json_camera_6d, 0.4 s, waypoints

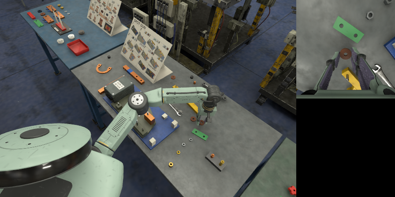R 313 131 1118, 0 62 79, -100 -6 5, 32. Base. Camera 1005, 0 -62 -79
{"arm": {"position": [0.313, 0.131, 1.118], "rotation": [-0.076, 0.786, -0.614, -0.997, -0.058, 0.050], "gripper": 0.032}, "base": [0.000, 0.000, 0.000]}

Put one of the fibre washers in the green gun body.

{"arm": {"position": [0.169, 0.074, 1.112], "rotation": [0.064, 0.780, -0.622, -0.998, 0.048, -0.042], "gripper": 0.021}, "base": [0.000, 0.000, -0.001]}
